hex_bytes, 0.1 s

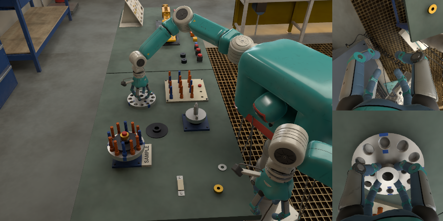R -148 858 1212, 1 100 0, 28 0 96, 39, tips 0 -26 123, 26 0 123, 0 26 123, -26 0 123. L 239 631 408, -1 100 0, -47 0 88, 45, tips 0 29 123, 29 0 123, 0 -29 123, -29 0 123. Base. Camera 890, -1 62 78, 100 2 0

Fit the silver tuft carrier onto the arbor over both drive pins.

8027FE7C9800800800D1C8008287E17CF8007C88007D17C382B8007CC800800800800800800A4A800800800800800800800800800800800800800800800
